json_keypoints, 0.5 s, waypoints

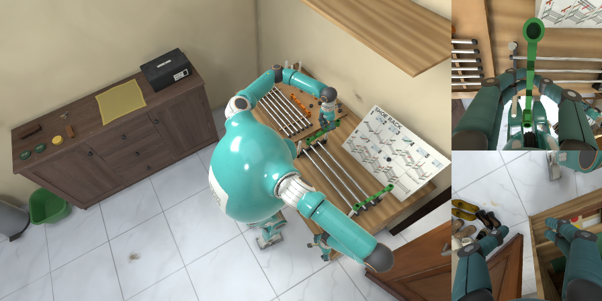R 124 -393 636, -1 2 -100, 34 94 2, 59, tips 0 -39 145, 12 37 146, -12 37 146. L 457 55 935, 8 -11 -99, -2 -99 11, 6, tips 0 17 145, 12 -6 146, -12 -5 147. Base. Camera -267 -527 2115, 14 53 -84, 88 -46 -14
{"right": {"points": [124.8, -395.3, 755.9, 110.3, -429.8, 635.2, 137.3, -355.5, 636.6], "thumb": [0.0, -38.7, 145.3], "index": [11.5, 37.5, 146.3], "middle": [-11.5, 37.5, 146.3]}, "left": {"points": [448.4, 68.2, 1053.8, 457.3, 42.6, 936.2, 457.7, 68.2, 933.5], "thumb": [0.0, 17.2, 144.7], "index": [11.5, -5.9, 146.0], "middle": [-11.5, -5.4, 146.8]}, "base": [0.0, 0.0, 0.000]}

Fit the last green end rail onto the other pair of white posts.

{"right": {"points": [124.6, -395.4, 756.2, 110.0, -430.0, 635.4, 137.1, -355.1, 636.9], "thumb": [0.0, -39.0, 145.3], "index": [11.5, 37.8, 146.3], "middle": [-11.5, 37.8, 146.3]}, "left": {"points": [445.5, 82.0, 1044.6, 440.4, 73.7, 924.6, 441.0, 93.7, 924.9], "thumb": [0.0, -7.4, 133.1], "index": [11.5, 11.4, 136.2], "middle": [-11.5, 18.5, 132.9]}}
